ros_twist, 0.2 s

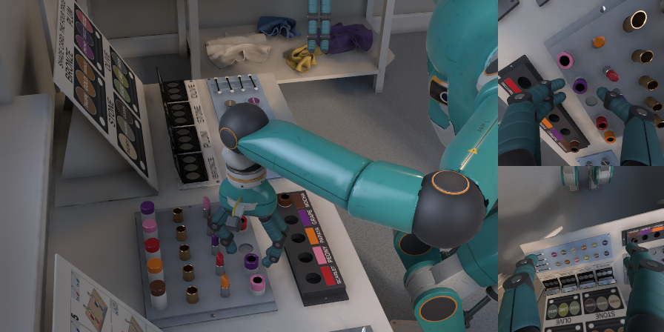R 385 -49 256, 0 0 -100, 0 100 0, 126, tips 0 -75 146, 12 74 147, -12 74 147. L 508 335 46, -4 1 -100, 94 -33 -4, 46, tips 0 32 145, 12 -31 146, -12 -31 147. Camera 518 1133 816, -1 -80 -60, -100 1 0

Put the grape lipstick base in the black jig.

right_twist: {linear: {x: 0.000, y: 0.000, z: 0.000}, angular: {x: 0.00, y: 0.00, z: 0.00}}
right_gripper: {position: 0.126}
right_thumb: {thumb_x: 0.000, thumb_y: 0.000, thumb_z: 0.000}
right_index: {index_x: 0.000, index_y: 0.000, index_z: 0.000}
right_middle: {middle_x: 0.000, middle_y: 0.000, middle_z: 0.000}
left_twist: {linear: {x: -0.001, y: 0.000, z: -0.044}, angular: {x: 0.00, y: 0.00, z: 0.00}}
left_gripper: {position: 0.038}
left_thumb: {thumb_x: 0.000, thumb_y: 0.000, thumb_z: 0.000}
left_index: {index_x: 0.000, index_y: 0.000, index_z: 0.000}
left_middle: {middle_x: 0.000, middle_y: 0.000, middle_z: 0.000}
